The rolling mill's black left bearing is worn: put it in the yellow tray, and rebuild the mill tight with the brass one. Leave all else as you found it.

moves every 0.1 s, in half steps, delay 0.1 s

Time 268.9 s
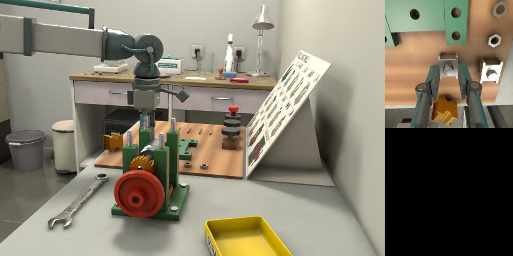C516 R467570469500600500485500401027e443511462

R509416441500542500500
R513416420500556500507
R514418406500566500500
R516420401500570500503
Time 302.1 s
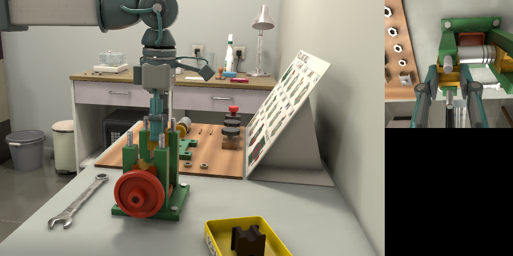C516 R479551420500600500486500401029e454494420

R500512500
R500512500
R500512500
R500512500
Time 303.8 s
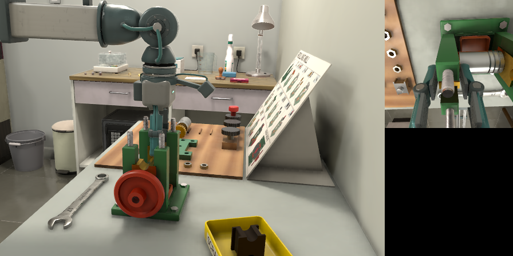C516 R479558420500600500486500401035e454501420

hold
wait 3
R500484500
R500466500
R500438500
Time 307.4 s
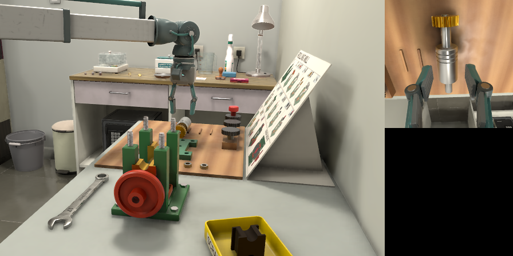C516 R488563520500600500401500515047e466505509

R502522498
R502534500
R500538500
R500540500
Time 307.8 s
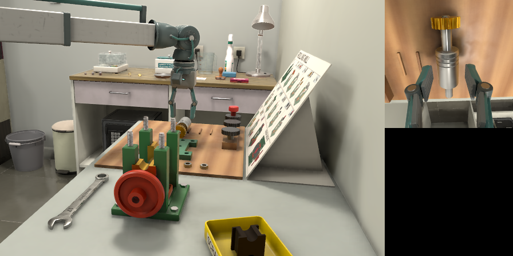C516 R488567520500600500401500515047e466508509

R500542500
R500538500500502500500
R500532500
R500520500
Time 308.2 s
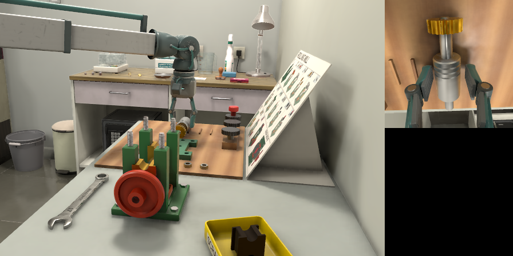C516 R488574520500600500401500515047e466514509

hold
hold
R500500500500500500460
R500500500500500500460
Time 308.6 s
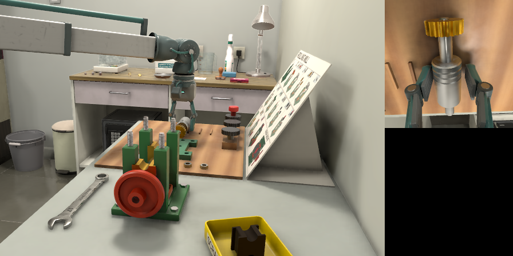C516 R488576520500600500401500516047e466516509

R500500500500500500460
R500500500500500500460
hold
hold
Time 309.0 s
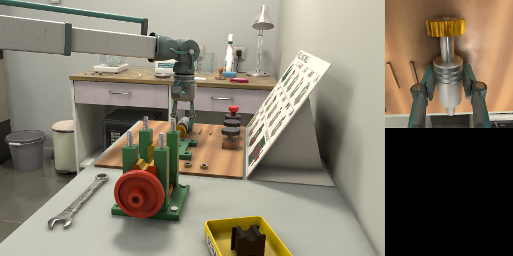C516 R489576520500600500401500516036e466516509

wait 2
R498484500
R497466496
R495440483
R495422462
R493416430
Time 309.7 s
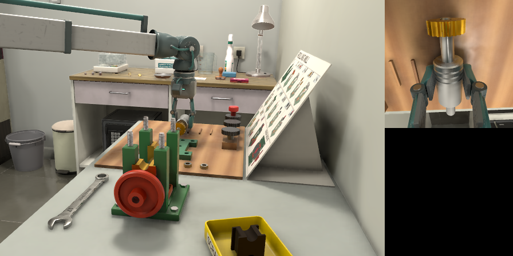C516 R488572519500600500401500516036e466513508

R491424402
R488434384
R487440378
R487442378500498500500
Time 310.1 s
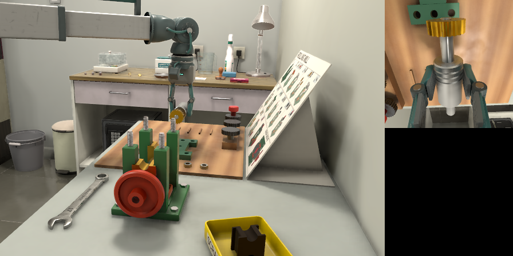C516 R487559505500600500401500516036e464502494

R487442378
R486442376
R487442378
R489442378
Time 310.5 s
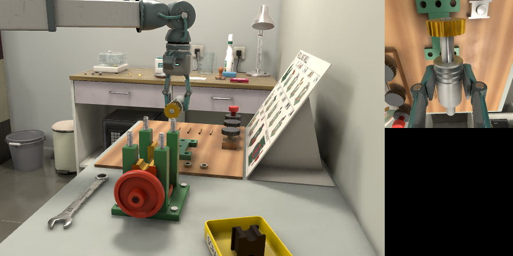C516 R485551483500600500401500515036e461494475

R489442378
R489442378
R487442378
R486448376
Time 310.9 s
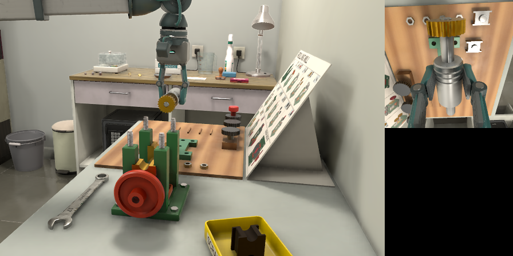C516 R483541462500600500401500515036e458486457

R486454374
R487466372
R487474370
R487482368
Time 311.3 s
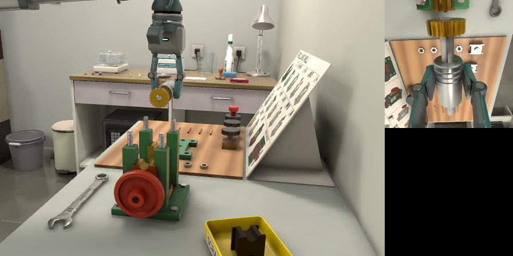C516 R480534440500600500401500515036e456480438

R487488368
R485494372500498500500
R487504382
R489524412
